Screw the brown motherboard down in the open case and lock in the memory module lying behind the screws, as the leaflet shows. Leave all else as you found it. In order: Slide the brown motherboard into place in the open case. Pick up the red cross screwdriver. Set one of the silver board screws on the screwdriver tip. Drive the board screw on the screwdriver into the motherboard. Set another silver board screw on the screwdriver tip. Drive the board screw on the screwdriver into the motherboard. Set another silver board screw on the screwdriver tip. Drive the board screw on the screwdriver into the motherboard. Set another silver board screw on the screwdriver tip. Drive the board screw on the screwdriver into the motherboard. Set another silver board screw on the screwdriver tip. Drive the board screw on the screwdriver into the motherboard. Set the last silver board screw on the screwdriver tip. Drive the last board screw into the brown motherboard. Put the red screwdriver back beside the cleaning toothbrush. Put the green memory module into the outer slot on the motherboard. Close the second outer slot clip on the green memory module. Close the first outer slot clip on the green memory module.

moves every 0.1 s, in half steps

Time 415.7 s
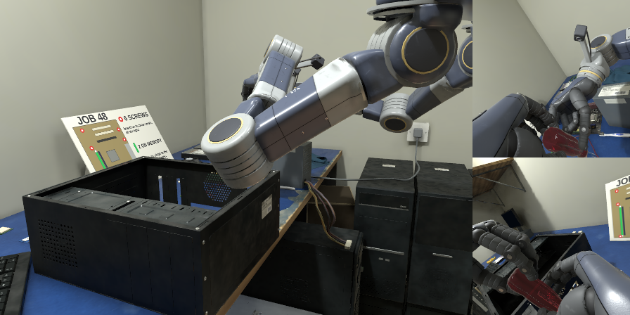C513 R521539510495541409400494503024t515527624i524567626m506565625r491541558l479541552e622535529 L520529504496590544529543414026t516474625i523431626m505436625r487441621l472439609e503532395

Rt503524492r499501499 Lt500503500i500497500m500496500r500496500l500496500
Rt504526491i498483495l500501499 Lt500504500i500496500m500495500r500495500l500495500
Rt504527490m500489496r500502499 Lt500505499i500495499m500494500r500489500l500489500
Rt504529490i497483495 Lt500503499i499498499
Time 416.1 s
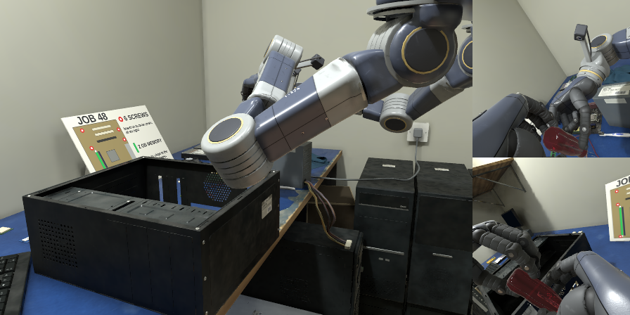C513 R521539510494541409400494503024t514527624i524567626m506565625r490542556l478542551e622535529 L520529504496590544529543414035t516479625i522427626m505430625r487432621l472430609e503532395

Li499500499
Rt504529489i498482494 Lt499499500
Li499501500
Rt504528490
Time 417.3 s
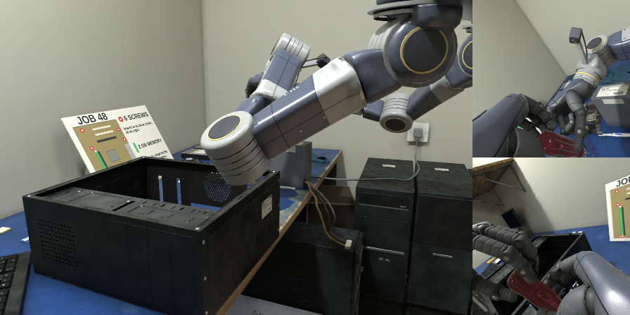C513 R521539510494541409400494503024t515527624i523567626m506565624r490543556l478542551e622535529 L523528504494590543529542414035t515478624i521428625m505428625r487428621l472426609e503531397

hold
Rt504529489i498482494m500490496
hold
hold
L499500497501504494500
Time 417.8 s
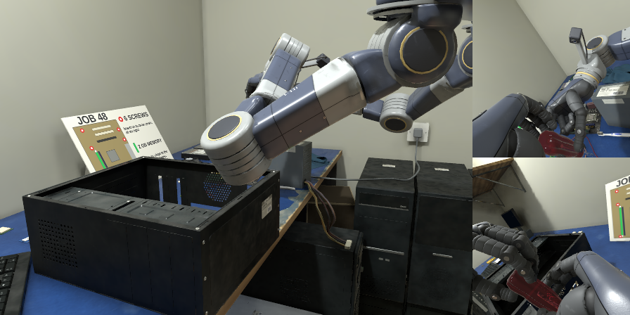C513 R521539510494541409400494503024t515527624i524567626m506565624r490543556l478542551e622535529 L523528504495590543529542414035t515478624i521428625m505428625r487428621l472426609e503531397

L495500497503506490500
L495500497504504493500
hold
hold
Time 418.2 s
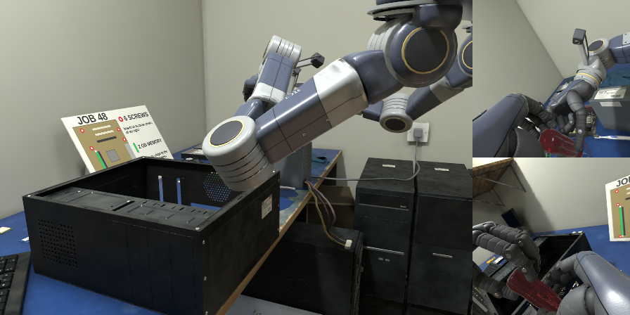C513 R521539510494541409400494503024t515527624i524567626m506565624r490543556l478542551e622535529 L522529504500590544528542414035t515478624i521428625m505428625r487428621l472426609e504533394

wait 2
Lt500496500i500503500m499504500r500504500l500505500
Rt504528490m500491497 Lt500495500i500504500m499505500r500505500l500506500
Lt500495500i500504500m500505500
Lt500495500i500504500m500502500r500505500l500504500
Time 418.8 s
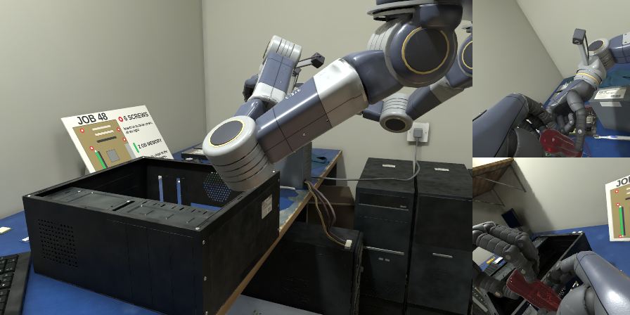C513 R521539510494541409400494503024t515527624i524567626m506565624r490543556l478542551e622535529 L522529504500590544528542414029t515475625i521431625m504432626r487432621l472431609e504533394

Lt500499500i500499500r500505500l500504500
Lt501484495i500507498m500505498
Rt505527491i497483495 Lt503468487i500516495m501510496
Lt505458480i499523492m501513495
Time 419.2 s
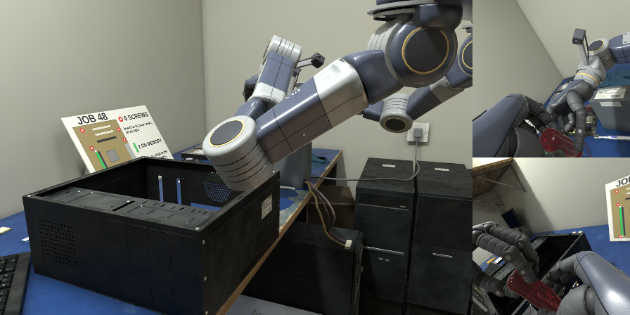C513 R521539510494541409400494503024t515527624i524567626m506565625r490543556l478542551e622535529 L522529504500590544528542414025t515471624i521431625m504432625r487437621l472435609e504533394

Rt504526491i498484495m499492497 Lt504464483i499522492
Ri498484495 Lt503472489i499519494m500512496r500501500
Lt503473490i499518495m500511496
Rm500492497
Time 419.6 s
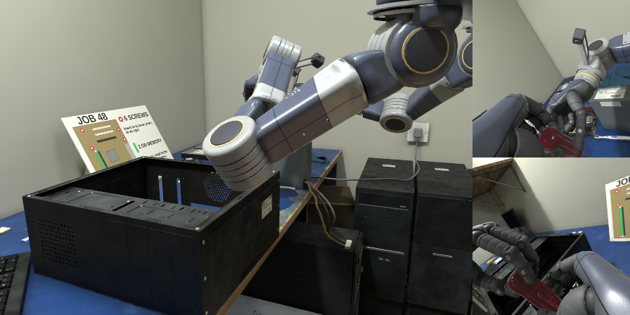C513 R521539510494541409400494503024t515526624i524567626m506565625r490543556l478542551e622535529 L522529504500590544528542414024t515471624i521431625m503432625r487438621l472435609e504533394

Lt503474490
Rt503521494i498487496m500494498 Lt502475491i500518495
Rt501507498i499496499m500498499
Rt500499500i500501500m500501500
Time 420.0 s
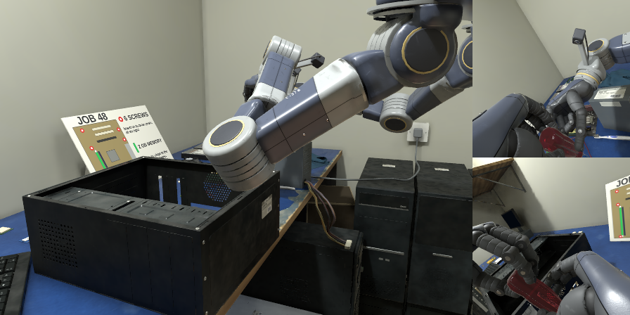C513 R521539510494541409400494503025t515526624i523567626m506565625r490543556l478542551e622535529 L522529504500590544528542414024t515471624i521431625m503433625r487438621l472435609e504533394

Rt500498500i500502500m500502500 Lt502475491i499517495m501510497
Rt500497500i500503500m500503500 Lt502476491i499516495m501509497
Rt500497500i500504500m500504500
Rt500493500i500507500m500508501r500500503l500498504 Lt502476492
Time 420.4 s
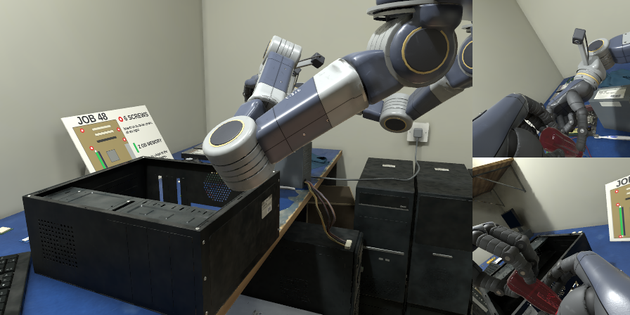C513 R521539510494541409400494503033t514522624i523571626m506569625r490543556l478542551e622535529 L522529504500590544528542414024t515471624i522431625m503433626r487438621l472435609e504533394

Rt500495500r500499504l500499503
Ri500503499r500498507l501498506
Rt501500500l500500503
Rr500500503l500500503
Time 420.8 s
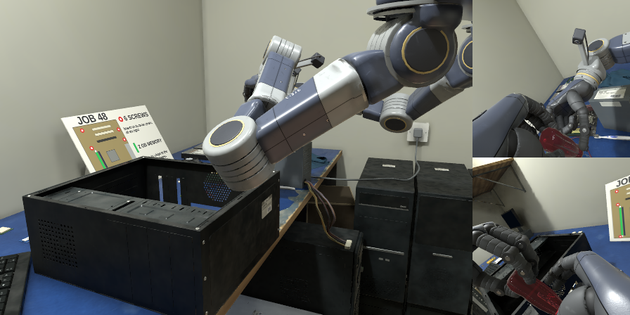C513 R521539510494541409400494503042t515518624i523575625m506575626r490541563l478540557e622535529 L522529504500590544528542414024t515471624i522431625m503433625r487438621l472435609e504533394

Rr500500502l500500502
Rr500500502
hold
Rl500500501
R502498501r500499501 Lt503474490i498517495m501510496
R503490515 Lt504472490
R505482534l501499501 Lt504472489
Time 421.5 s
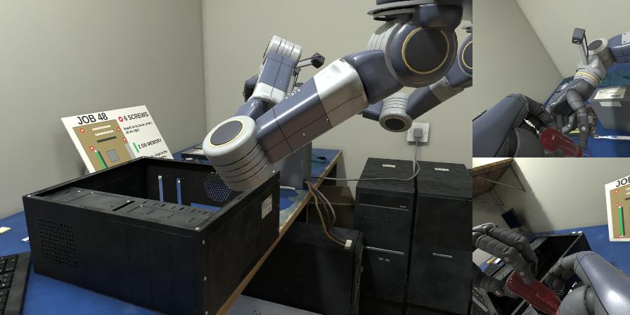C513 R521538512494541409400494503042t515518624i523575625m506575626r490540566l478540559e621534530 L522529504500590544528542414024t515471624i521431625m504433625r487438621l472435609e504533394

R506476553
R507472560
R505480539
R504492509 Li500519494
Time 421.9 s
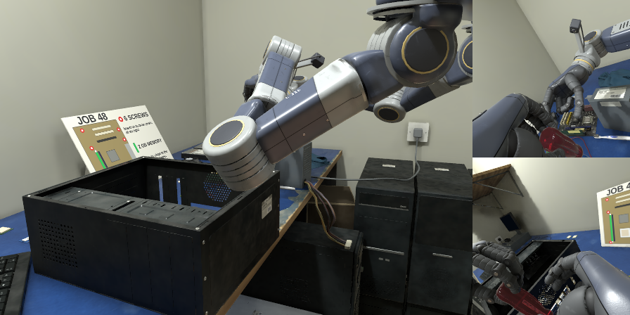C513 R522534523494541409400494504042t515518624i523575625m506575626r490540566l479539560e618528532 L522529504500590544528542414024t516471624i520431625m503433625r487438621l472435609e504533394

R504498497500500500500
Re500492504
hold
hold
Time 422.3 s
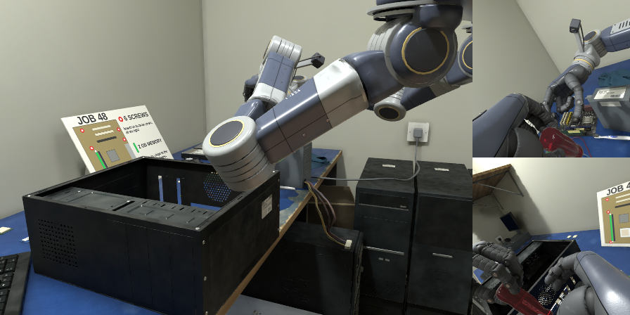C513 R522534523494541409400494504042t515518624i523575625m506575626r490540566l479539560e618527533 L522529504500590544528542414024t516471624i522431625m504433625r487438621l472435609e504533394

hold
Rt500497501i500504502m500496498 Lt502473490
Rt499488501i497514502m499482487
Rt500477500i495524500m499470467
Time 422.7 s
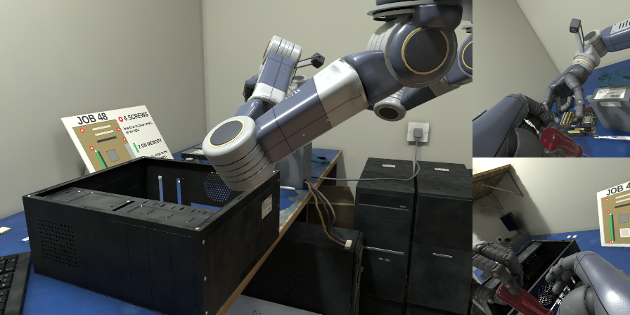C513 R522534523494541409400494504047t515511626i522585627m505562618r490540566l479539560e618527533 L522529504500590544528542414024t516471624i522431625m504433625r487438621l472435609e504533394

Rt500474498i494524497m500475458
Rt500481497i494516496m501488464
Rt500490498i496507498
Rm501500492
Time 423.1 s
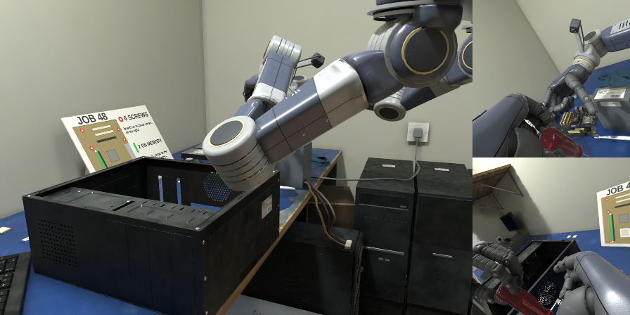C513 R522534523494541409400494504072t515488623i515606624m506544576r490540566l479539560e618527533 L522529504500590544528542414024t515471624i522431625m504433625r487438621l472435609e504533394

hold
Rm500500499
R502500496500502500500t500504501i500496501 L502496496
R493516492505508498500t500512502i500489502 L499482488500498500500
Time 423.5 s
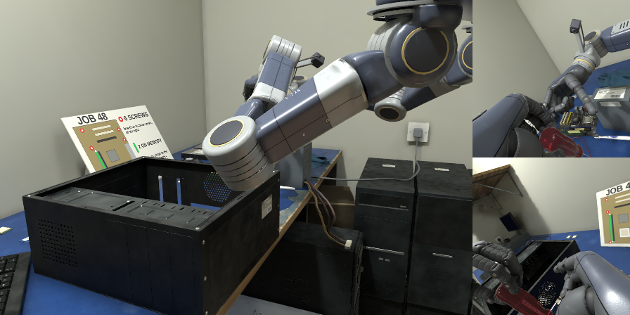C513 R522534523493541409400494505068t515490624i515603625m506544574r490540566l479539560e619527533 L522528503500590544529542414024t515471624i522431625m504433625r487438621l472435609e504533394

R484536487513514493500t500515501i500488501 L492470476500494500500
R474552480517522489500t500513497i500486495 L476468463496488500500
R466564473520528488500t500510493i500489491 L459472454492482503500t503471489i498520494m501511496e487466477
R463574472523532487500t501511486i501487483 L448474448491478504500t503467485i498522492m501512495e487464468
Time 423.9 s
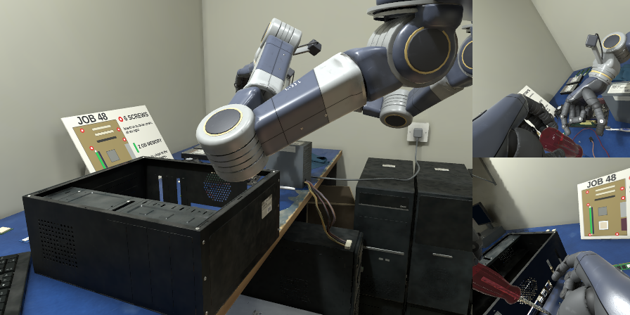C513 R514548519482554418402501522041t515507620i515584619m506544574r490540566l479539560e622532531 L515522495495591540537539416024t516471624i521431625m504433625r487438621l472435609e502528391

R460580473525534486500t501510485i501489487 L442478443490474502500t504463483i499524491m501514495
R458580472528534485500t501511489i501490492 L440478442490474502500t504462482i500525491
R458578469528534485500t501512494i501490498e486496497 L439478444490474502500m501514494
R458578469525534486500i502488500e474488498 L439478444487472502500
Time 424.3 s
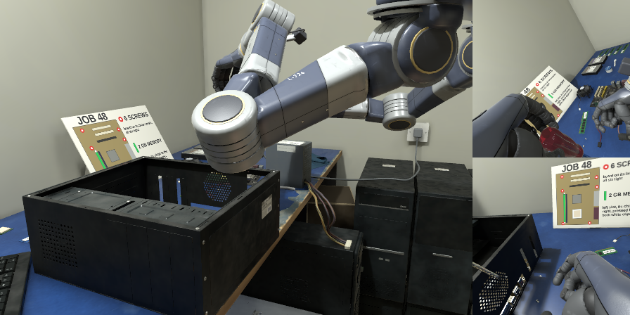C513 R504567513470572437412505547020t517522607i517570608m506544574r490540566l479539560e622535530 L500518482486594532554534423023t515470624i523431625m504433625r487438621l472435609e501522383

R459580470525534486500t501510499i501495500 L441480444487474502500
R460576473525532486500i501495500 L445480449490476502500e497470476
R462568473524530488500 L450480454492478503500e499472477
R467560476521526491500t500497499i501492497m500500499r500500499l500500499 L460484461492480503500e498476483
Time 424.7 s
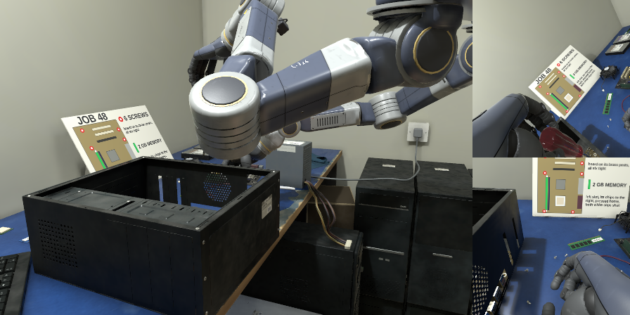C513 R495583508466584458425503566009t518530606i518564608m506544574r490540566l479539560e612533526 L488514470481596521567529431023t515470624i523431625m504433625r487438621l472435609e500516377

R473550482518522491500t500497500i500499500m500500501r500501500l500500499 L469488468494484503500
R481538488514518491500t500501499i500497499m500500499 L476488476495488502500
R489526492509514496500t501512496i501492496m500500498r500501498l500500498 L484490483497492501500
R496514495505508498500t500502500i500501500m500500501r500499500l500500501 L495494493497496501500
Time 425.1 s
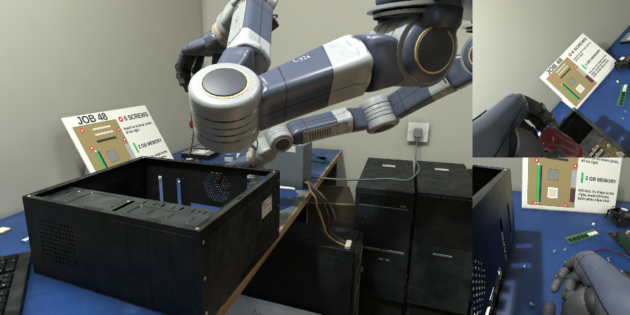C513 R491592505466589469433500574002t518534604i519557605m506544573r490541565l479539558e603535518 L482512465478596517572527436023t515470624i523431625m504433625r487438621l472435609e500513375

Rt500500502i499504502m500500501r500499501l500500501
hold
L504498500t506462482i497525490
Rt500499500i500501500
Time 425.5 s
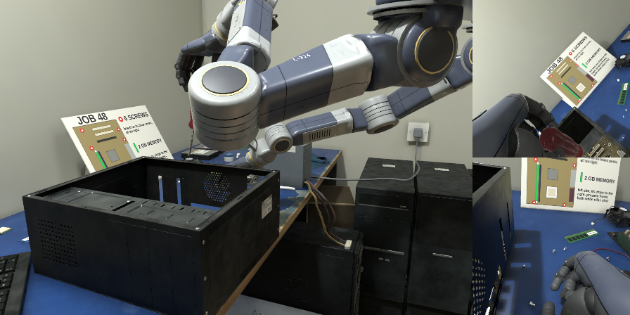C513 R491592506466589470434500575007t518531607i518563608m506544574r490540566l479539560e603535517 L482512465478596516572527436023t515470624i521431625m504433625r487438621l472435609e500512375

hold
R497506496
R491522491
R486534484
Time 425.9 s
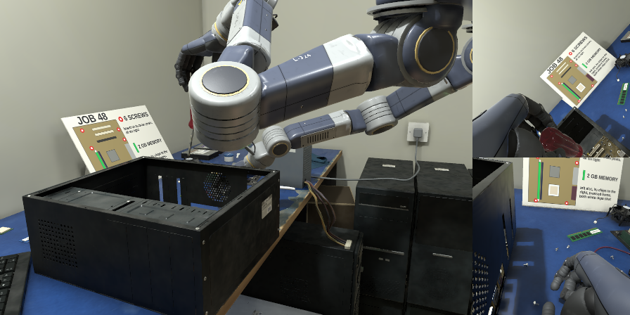C513 R489595504466589470434500575008t518530606i518563608m506544574r490540566l479539560e601535516 L482512465478596516572527436023t516471624i519431625m503433625r487438621l472435609e500512375

R486540484
R489538487
R493530492
R499518497
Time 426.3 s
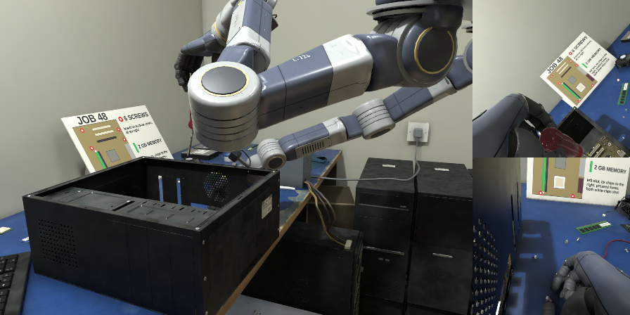C513 R486603502466589470434500575008t518530606i518563608m506544574r490540566l479539560e597537509 L482512465478596516572527436023t517471624i519431625m503433625r487438621l472435609e500512375

R503506499 Lt503462482
hold
hold
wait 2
R504500500
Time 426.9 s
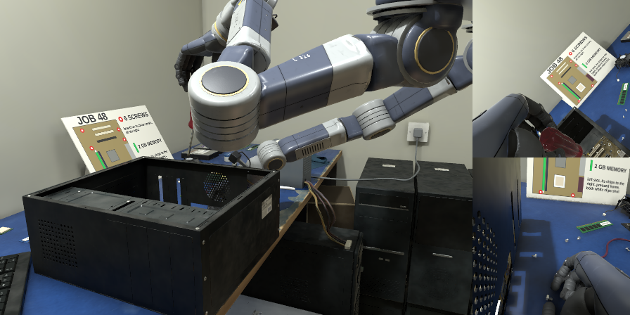C513 R486604502466589470434500575008t518530606i518563608m506544574r490540566l479539560e597537509 L482512465478596516572527436023t516471624i519431625m503433625r487438621l472435609e500512375

hold
R504500500
R503502499
Lt502462482
hold
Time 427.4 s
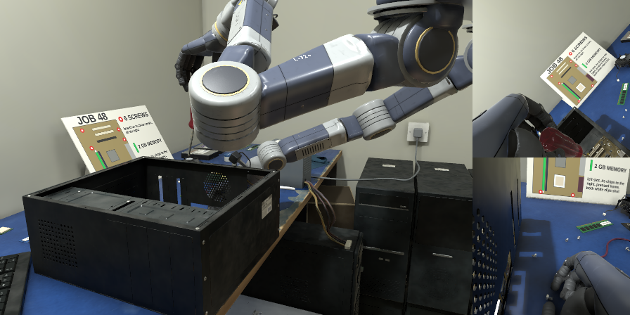C513 R486604502466589470434500575008t518530606i518563608m506544574r490540566l479539560e596537508 L482512465478596516572527436023t515471624i519431625m503433625r487438621l472435609e500512375

hold
Rt499505500i500495500
R503500499
hold
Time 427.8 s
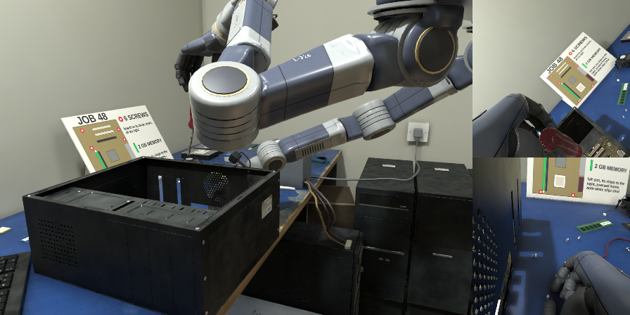C513 R486604502466589470434500575002t517534606i518559608m506543574r490540566l479539560e596537508 L482512465478596516572527436023t515471624i519431625m503433625r487438621l472435609e500513375

Rt500502500i501495500
Ri501495500
Rt500502500i501495500
Rt500502500i500495500
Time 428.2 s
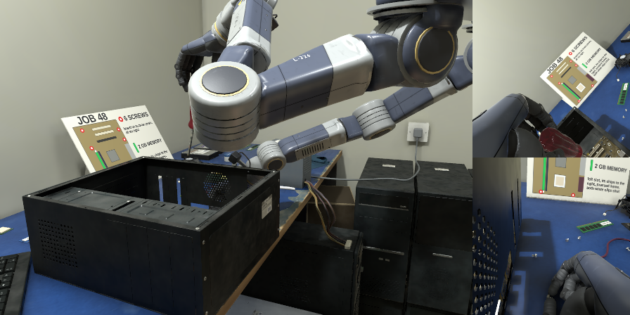C513 R486604502466589470434500575000t518536606i519554608m506543574r490540566l479539560e596537508 L482512465478596516572527436023t515471624i519431625m503433625r487438621l472435609e500512375

Rt500503500
Rt500503500i499500500
R504500500t500501499i500498499r500501499
Rt500503498i501496497m500500497r500500497l500500498
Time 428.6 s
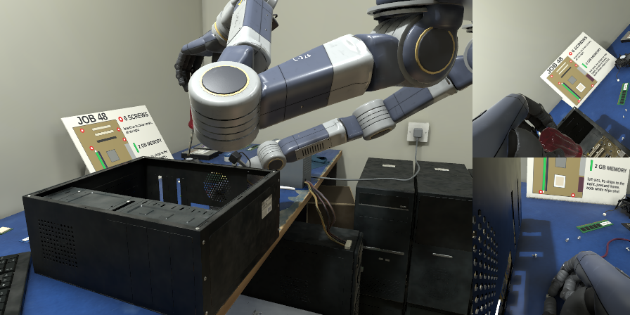C513 R486604502466589470434500575000t518537606i519553608m506543574r490540566l479539559e596537508 L482512465478596516572527436023t515471624i519431625m503433625r487438621l472435609e500512375

Rt500502498l501500497
Rt500504498m500500497r500500497
Ri501495498m500500497r500500497l501501497
hold
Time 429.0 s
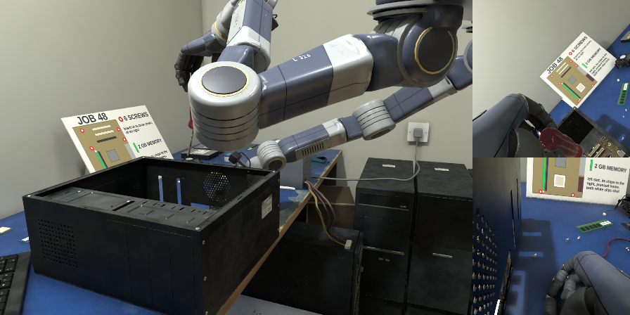C513 R486604502466589470434500575000t518536606i519553608m506544570r490540562l479540556e597537508 L482512465478596516572527436023t515471624i519431625m503433625r487438621l472435609e500512375

Rm500500497r500500497l500500498
Rm500500497r500500497l500500498
R503494499
R503488499m500500497r499501498l500501498
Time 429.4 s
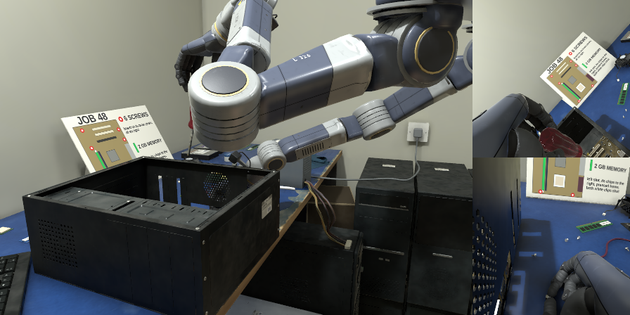C513 R486603502466589470434500575000t518536606i519552608m506544567r491540559l479540553e597537509 L482512465478596516572527436023t515471624i519431625m503433625r487438621l472435609e500512375

R503478499t500503499i500496498m500501498
R503470499i500497498m500501500r499502500l500501500
R503458499r500501501l500500501
R503446499m500500502
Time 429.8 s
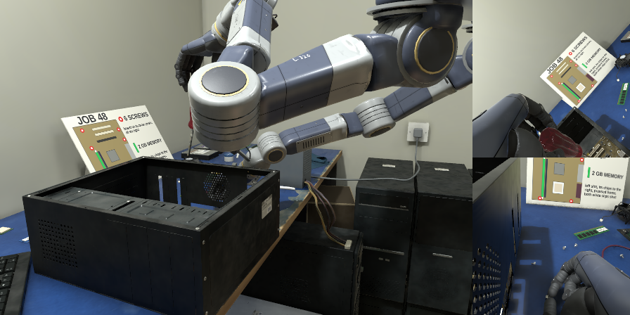C513 R486598502466589470434500575000t517536607i519552608m507544566r490541559l478541553e598536511 L482512465478596516572527436023t515471624i519431625m503433625r487438621l472435609e500512375

R503452499r500500501l501499501
R504476500
hold
hold
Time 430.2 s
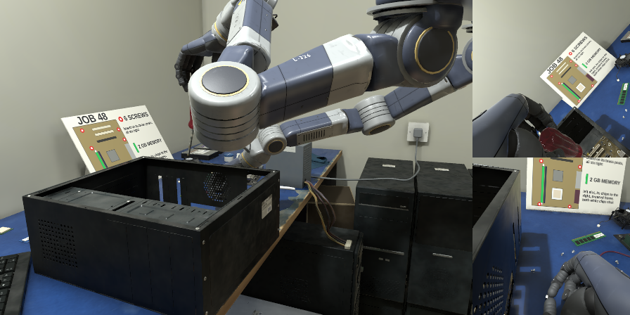C513 R486592502466589470434500575000t517536607i519552608m507544567r490541560l479540554e598535513 L482512465478596516572527436023t515471624i519431625m503433625r487438621l472435609e500512375

R515484510492498507500 L516490517504514500500
R532464521482496518500e555514542 L531480536507532499500
R546448533474496527500e581520553 L546472555507546499500t502463482
R556438540468494531500 L555466567507556499500
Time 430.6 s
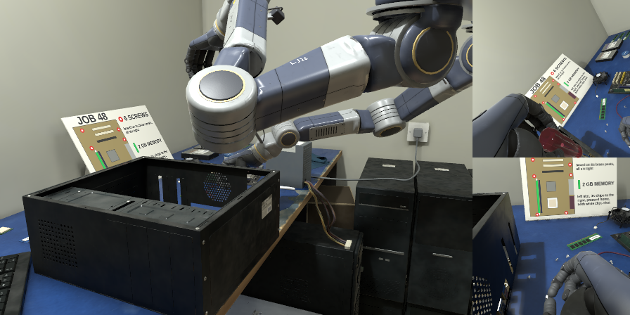C513 R492583506454578457432501573000t517536607i519552608m507544567r490541560l479540554e610538521 L489508475485596525552529420023t514471624i519431625m503433625r487438621l472435609e499514378

R561432543465494533500 L557462573510562498500
R559428542463494537500m500500501r500500501l500500501 L555462572513564498500
R557432541464494535500t501504498e586516518 L554464569511562497500e490500558
R556434540466494534500m500500499r500501499l500501499e572542483 L553466568511560497500t506463483i501525491m501515494e490494567
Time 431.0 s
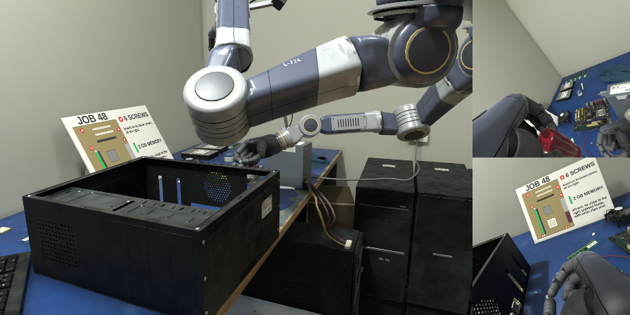C513 R504567516440549437429502570000t518536607i519552608m507544567r490541560l478540555e631542527 L502500491502593536511535407023t511470624i520432625m503432625r487438621l472435609e497514390

R554432539466494534500i501496498r500501498e556558457 L552468570511560497500e495496579
R552434538466492534500m500500498e538556450 L552474572511558497500e499496588
R548442534470494532500r500501498l500500499e521544455 L543498561507542499500e505506568
R542452528474494527500m500500499e511530465 L530530543504520500500t508463483i497523491e509522539
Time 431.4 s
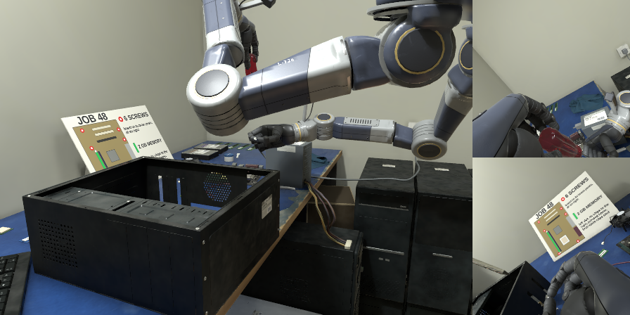C513 R515552524434517427426500567000t518536607i519552608m507544565r490542558l478541553e641554518 L512498506517591537477541411023t511470623i523433625m504432625r487438621l472435609e496513407

R531462518480496521500e505518478 L517540524503508499500e510528516
R521472511485498515500i500497498 L510532512t510463483i497524491
R513484505494498508500 L504518505
R506494501498498504500t500503498i500498498m500500501r500499501l501500501
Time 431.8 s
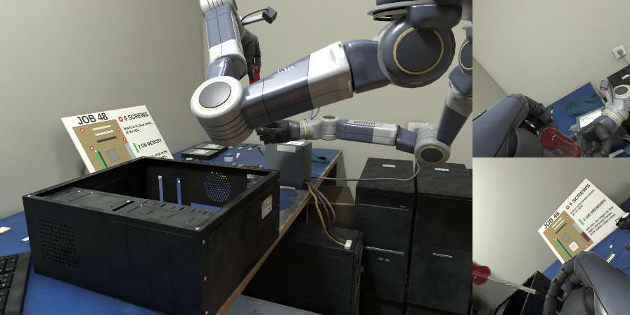C513 R519547526435505425424499565000t518536607i519552608m507544565r490543558l478541553e642557514 L514504509518591538476541412023t514471624i521432625m503433625r487438621l472435609e498518409

Rm500500502r500499502
L503498499
Rm500500502l500500501
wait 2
R502500496
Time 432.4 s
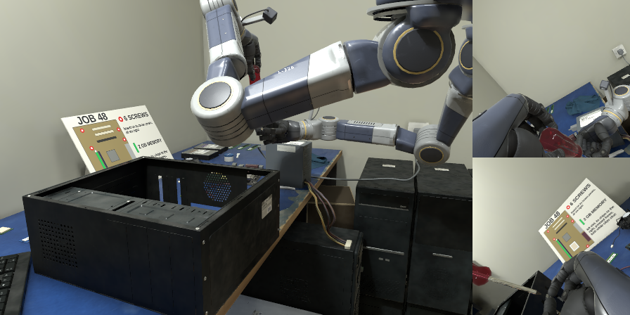C513 R519547526435504424424499565000t518536606i519553608m507544568r490542559l478541554e642557514 L514504509518591538476541412023t515471624i521432625m503434625r487438621l472435609e498518409

hold
R501498498
R501498498
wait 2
L502502496
L502506496
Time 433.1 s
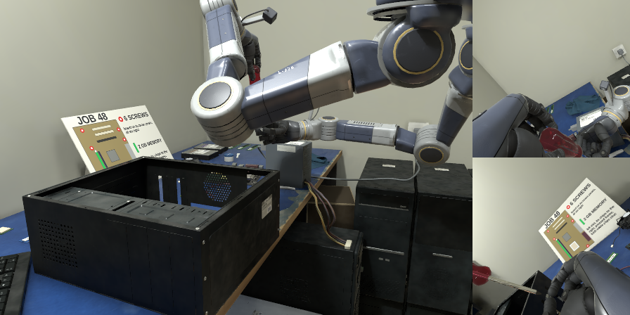C513 R518547526435504424424499565000t518536606i519553608m507544568r490542560l478541554e642557514 L514504509518591538476541412023t515471624i521432625m503434625r487438621l472435609e498518409

L504506497
L503504499
Lt504462482m501513495
hold
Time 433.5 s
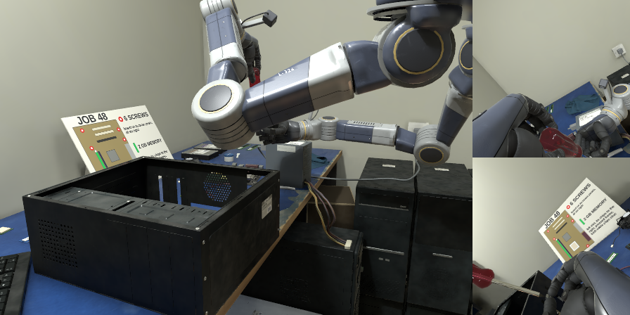C513 R518547526435504424424499565000t518536606i519553608m507544568r490542560l478541554e642557514 L514506509518591538476541412023t515471624i521432625m503434625r487438621l472435609e498519408

hold
L504502500
L505506503
hold
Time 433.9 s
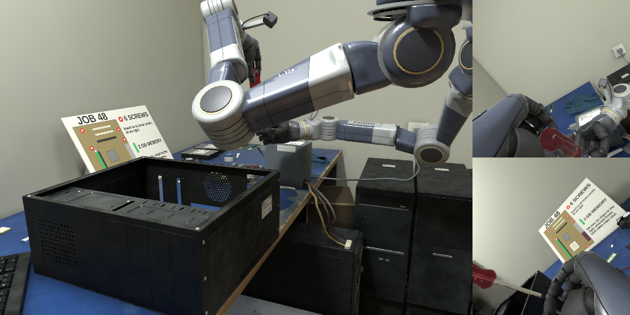C513 R518547526435504424424499565000t518536606i519553608m507544568r490542560l478541554e642557514 L514507510518591538476541412023t514471624i521432625m503434625r487438621l472435609e499520409

L503500499
hold
hold
Rt500501500i500499500
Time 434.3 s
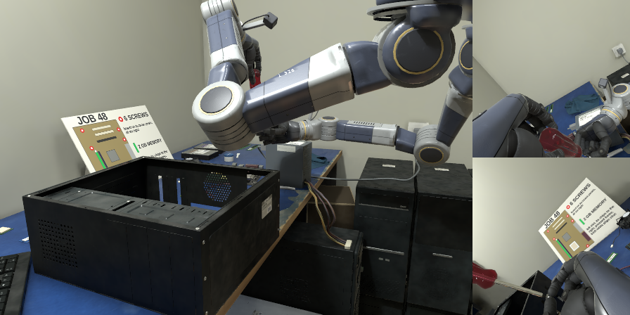C513 R518547526435504424424499565000t518536606i519553608m507544568r490542560l478541554e642557514 L514507510518591538476541412023t514471624i521432625m503434625r487438621l472435609e499520409

Rt501500500i500499500
Rt500498500i500502500
Rt500497500i500503500
Rt500495500i500505500
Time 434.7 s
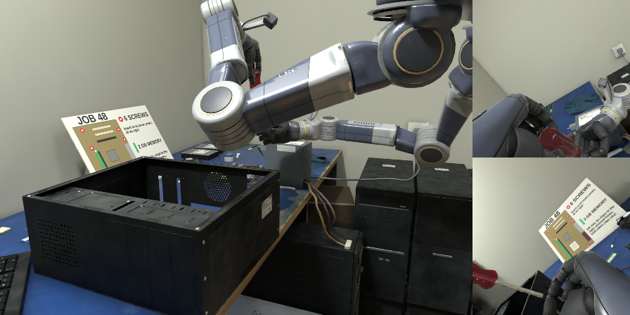C513 R518547526435504424424499565000t518535606i519554608m507544568r490542560l478541554e642557514 L514507510518591538476541412023t514471624i521432625m503434625r487438621l472435609e499520409

Rt500494500i499509500m500500502r500500502l500500502
Rt500497500m500499505r500500503
Rr500501503
Rm500500504r500500502l500500502
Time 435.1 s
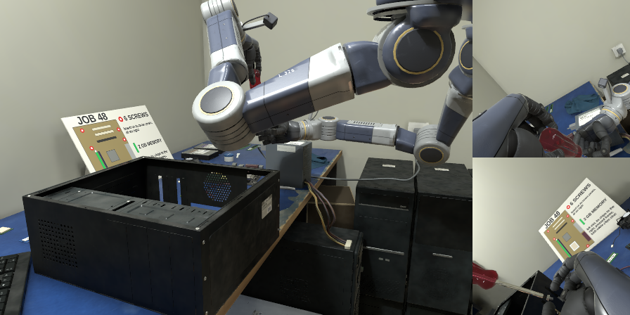C513 R518547526435504424424499565008t518530606i518563608m507543572r490542562l478541556e642557514 L514507510518591538476541412023t514471624i521432625m503434625r487438621l472435609e499520409

Rr500500502
hold
Rr500500502l500500501
Rr500499501
hold
Rr500499501l501499502
R504498500r500499501 L499488493
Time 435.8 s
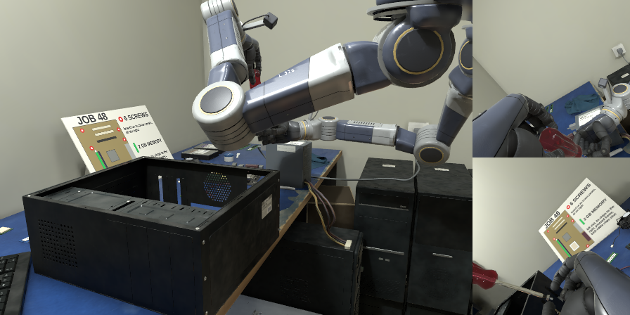C513 R518547526435504424424499565008t518531606i518563608m507544574r490541565l478540559e642557514 L514507510518591538476541412023t514471624i521432625m503434625r487438621l472435609e499520409

R505498503l501499501 L494468481500498500500
R509498505 L479466462499486502500
R511498506 L463480438497472501500e493488444
R511496506 L450496422496460500500
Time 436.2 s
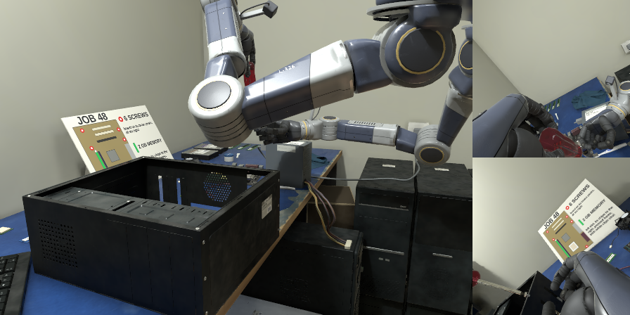C513 R520547527435504424424499565008t518531606i518563608m507544574r490540566l479539560e642557514 L509502502514591539486540410023t514471624i521432625m503434625r487438621l472435609e497517402

R510496507 L445508415494454499500
R509498509 L442512416493452501500
R511498510 L441512418493450501500e513502423
R512498511 L443514419493450501500
